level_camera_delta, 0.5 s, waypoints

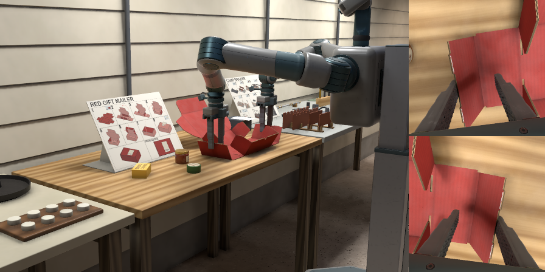R 308 472 2422, -1 100 -1, 59 1 81, 62. L 52 472 2065, 1 100 2, 58 -3 81, 62. Base. Camera 534, 0 21 98, 100 0 0

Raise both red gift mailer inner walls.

R490502487501500498468 L509502513498500501468 B500500500
